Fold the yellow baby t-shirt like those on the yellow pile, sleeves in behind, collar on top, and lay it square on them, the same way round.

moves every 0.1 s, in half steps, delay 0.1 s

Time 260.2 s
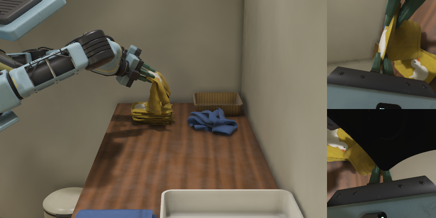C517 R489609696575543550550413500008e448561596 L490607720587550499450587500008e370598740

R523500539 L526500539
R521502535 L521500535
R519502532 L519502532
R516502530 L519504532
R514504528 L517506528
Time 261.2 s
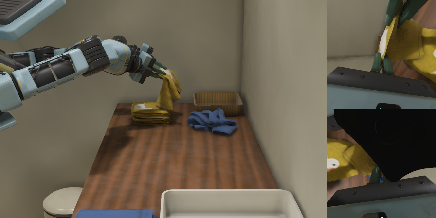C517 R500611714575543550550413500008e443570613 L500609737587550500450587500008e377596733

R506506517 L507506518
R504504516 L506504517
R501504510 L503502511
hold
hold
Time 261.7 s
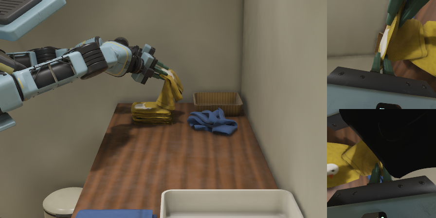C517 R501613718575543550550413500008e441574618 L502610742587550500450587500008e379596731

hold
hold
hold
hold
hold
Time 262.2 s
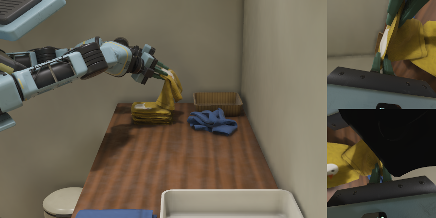C517 R501613718575543550550413500008e441574618 L502611742587550500450587500008e379596731

L500500500
hold
hold
hold
hold
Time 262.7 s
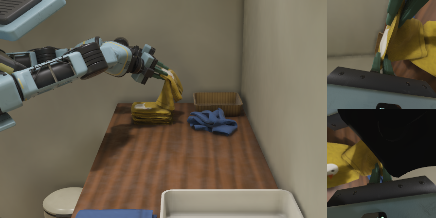C517 R501613718575543550549413500008e441574618 L502611742587550500450587500008e379596731

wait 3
R501492501 L500494500
R503486500 L503486500500500497500
R503480500500500497500 L506480500
R506480500500500494500 L507478499501500496500
R508482500500500492500 L508482500501500493500
R511488500500500492500 L511488503500500492500
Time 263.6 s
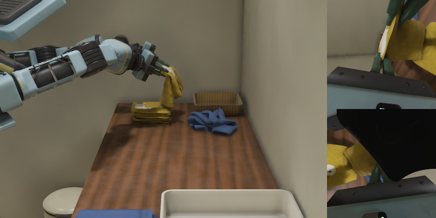C517 R502609718576541550548412500008e440572618 L503607741588548500452588500008e380594730

R516492501501500493500 L517494503500500492500
R520496500500500492500 L520496500500500492500
R521498498500500492500 L523496500500500492500
R520498500500500492500 L523496503500500492500
R520498500500500494500 L521496501501500493500
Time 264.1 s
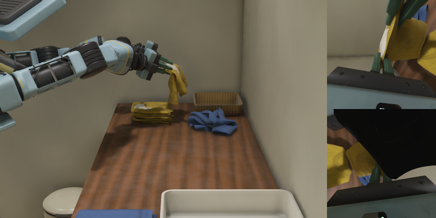C517 R506607718579536550541409500008e440574619 L507605742591541500459591500008e383594726

R517498500500500494500 L516500501500498494500
L508500500
R503500500
L501498501
hold
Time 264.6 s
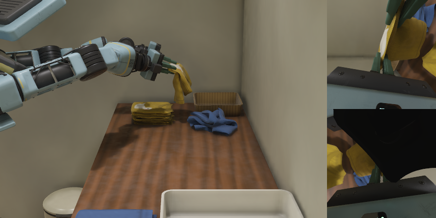C517 R510606718581532550537407500008e440575620 L511605741593538500462593500008e386593720

hold
hold
hold
hold
hold
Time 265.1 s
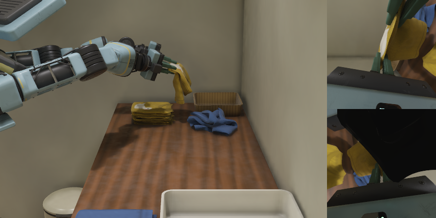C517 R510607718581532550537407500008e440575620 L511605741593538500462593500008e386592719

hold
hold
hold
hold
hold
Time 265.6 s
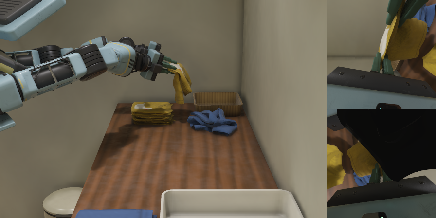C517 R510607718581533550537407500008e440575620 L511605741593538500462593500008e386592720

hold
hold
hold
hold
hold
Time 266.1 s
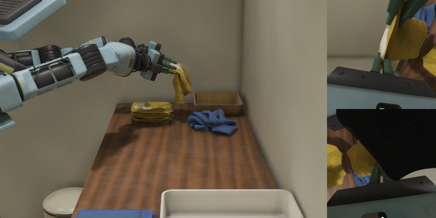C517 R510607718581533550537407500008e440575620 L511605742593538500462593500008e386592720

hold
hold
hold
hold
hold
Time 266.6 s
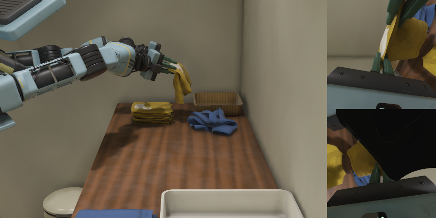C517 R510607718581533550537407500008e440575620 L511605742593538500462593500008e386592720

hold
hold
hold
hold
R500506500 L500506500
R500514500 L500514500
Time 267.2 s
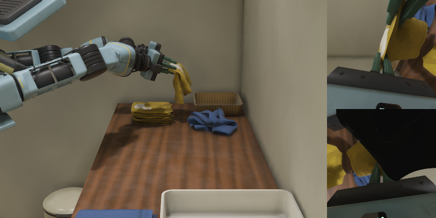C517 R510607718581533550537407500008e440575620 L511605742593538500462593500008e386592720

R500520500 L500520500
R497520500 L500520500
R497520500500500503500 L497522500500500503500
R497520500 L497520500
R494520500500500503500 L494520500500500503500
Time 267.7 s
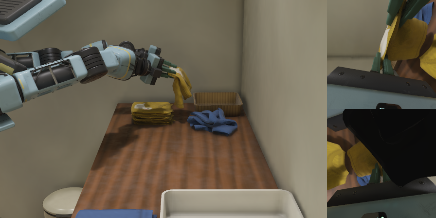C517 R510611718580533550538408500008e440578620 L511609741592538500462592500008e386595720

R489520500500498503500e501496499 L489520500500500503500
R482516499501500504500 L480518500500502506500
R475512500500500506500 L475516500
R473512499 L473512499499500504500e468512541
R475510497499500504500 L472512497500500506500
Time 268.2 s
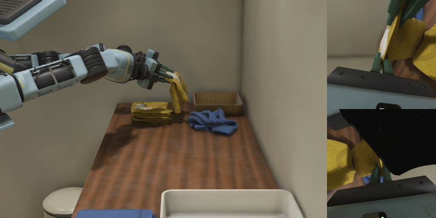C517 R506616718579536550542409500008e440578620 L507614742591541500459591500008e382600727

R475510497500500506500 L473508499500500506500
R475508500500500506500 L473510499
R476506502 L476506499500500503500
R476504502500500503500 L477506500
R477504500500500503500 L479504499500500503500
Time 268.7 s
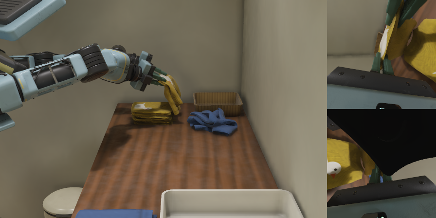C517 R499619718577539550545411500008e441576618 L500617742589545500455589500008e374602735

R484504499500500503500 L482504499499500504500
R490502499
R497500500
L500500500
hold
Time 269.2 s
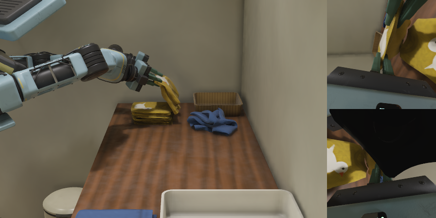C517 R495619718577541550547412500008e441575618 L496617741588547500453588499008e371603738

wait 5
R493504499 L494504500
R487508499 L489508500
R483512500499500501500 L483512500
R483514500 L482512499500502503500
R480516500500500503500 L479516499
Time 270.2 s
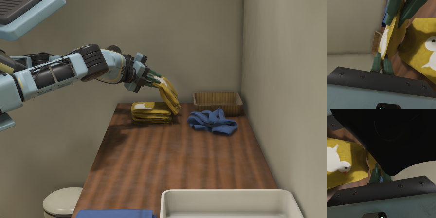C517 R493621718576541550547412500008e441575618 L494619742588547500453588500008e369604740

R477518500 L477518500
R476518499 L476520499
R475520500 L475520500499500501500
R475522500500500503500 L473524499500500503500
R472526500 L473524499500500503500
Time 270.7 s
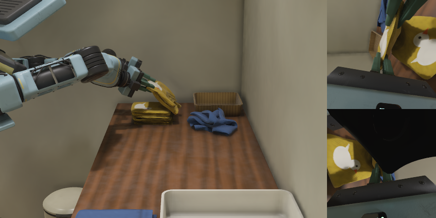C517 R487626718576542550548412500008e441577618 L488624741587549500451587500008e363607745

R473526499 L473526499e476506516
R473526499 L475526500
R475526500 L475526500
R476526499500500503500 L475526500
R477524500 L475526500
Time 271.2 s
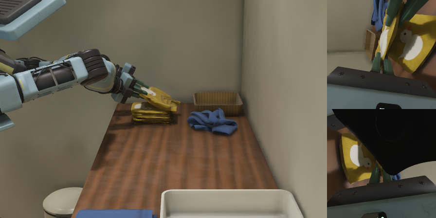C517 R480633718575543550549413500008e441580620 L481631741587550500450587500008e356610748

R477524500500500500500 L479522499
R480526500 L480524500499500501500
R483524500 L483522500
R484522499e494506509 L484522499
R486520500 L486520497
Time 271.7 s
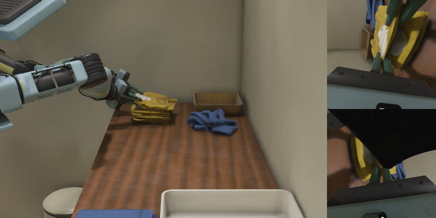C517 R474639718575543550550413500008e440583621 L475637742587550500450587500008e351614751

R489516500 L489518500
R492516500 L492516500
hold
R497506500 L499502501
hold
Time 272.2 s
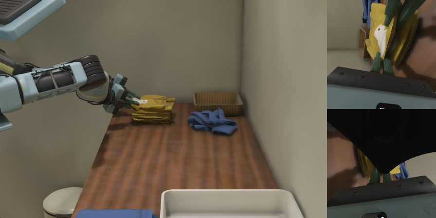C517 R471643718575543550550413500008e439585623 L472641741587550500450587500008e348616751

hold
L500500500
hold
R497498500 L497500500
R496496501
R494494500 L494500500
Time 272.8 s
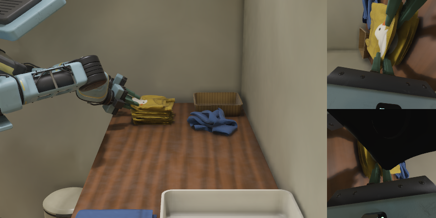C517 R471643718575543550550413500008e439585623 L472641742587550500450587500008e348616751

R497496500500500500504 L496500499500500500504
R500496500
R500496500500500500508 L501498499500500500512
R503494500 L503494500
R503496500500500500508 L504494501501500501508
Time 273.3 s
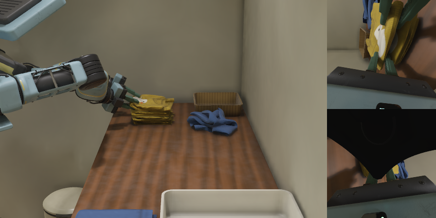C517 R470642718575543550550413500020e439584623 L471641741587550500450587500020e347616752

R506492500 L506492500
R503494500500500500508 L504494499500500500508
R503492500 L503490500
R501494501499500501504 L501492501500500500504
R499492501 L499494501
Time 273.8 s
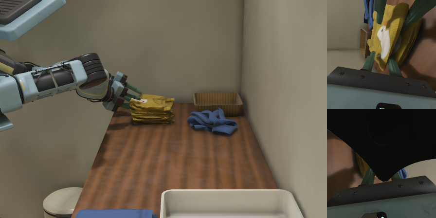C517 R471640718575543550550413500039e439583622 L472639741587550500450587500040e348615751

R494496500 L494496500
R490496499 L489498500
R486496500 L484498499
R483498500 L482500499
R480500500500500500503 L480500500500500500503
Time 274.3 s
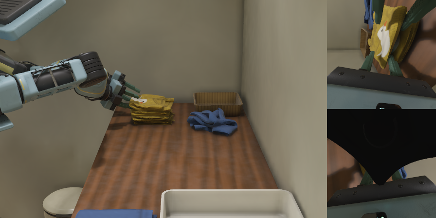C517 R469639718575544550550414500040e439582622 L470638741587550500450587500040e346615752

R477500500 L477500500
R476500499 L476498499
R477498497 L477498500
R477498494 L479498499
R474498492 L475498497
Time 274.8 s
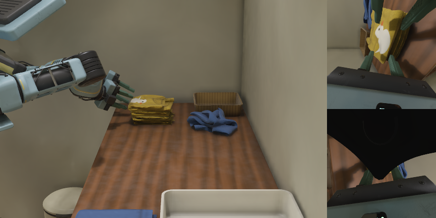C517 R463638718575544550550414500043e438581623 L464638741587550500450587500043e341615755

R473496487 L472496497
R472494483e500484497 L472492497
R472492478e501480496 L470492496
R472490469 L469490495
R471488461 L472486495
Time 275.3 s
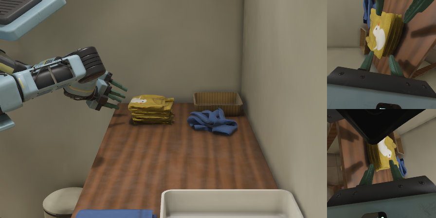C517 R455637713575544550550413500043e438578623 L456636741587550500450587500043e334615757

R474486449 L472486495
R478482442 L473484493
R480482435 L476482493
R484482431 L480480494
R487482431e515472462 L483480494
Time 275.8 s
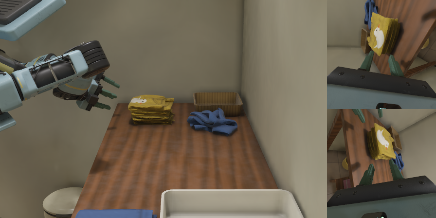C517 R448632698575544550550414500043e442572615 L449631739587550500450587500043e327613759

R490482434e513468462 L484482493
R493484442e513480465 L487484496
R497488452e511486469 L491486497
R498492467 L496492499
R498494479 L499494499
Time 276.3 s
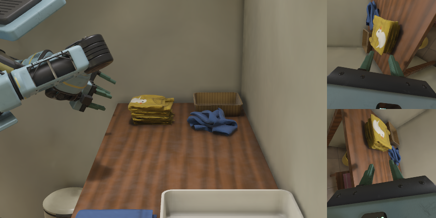C517 R445628683575544550550414500043e446566604 L445627738587550500450587500043e325611760

hold
R500500497
L500500500
hold
hold
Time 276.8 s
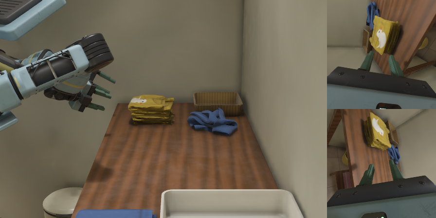C517 R445627681575544550550414500043e447565602 L445626738587550500450587500043e325611760

hold
hold
hold
hold
hold
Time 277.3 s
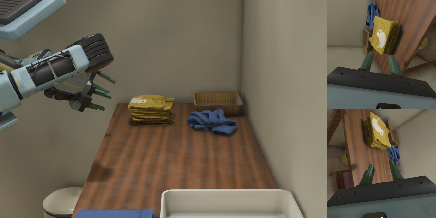C517 R445627681575544550550414500043e447565603 L445626738587550500450587500043e325611760

done
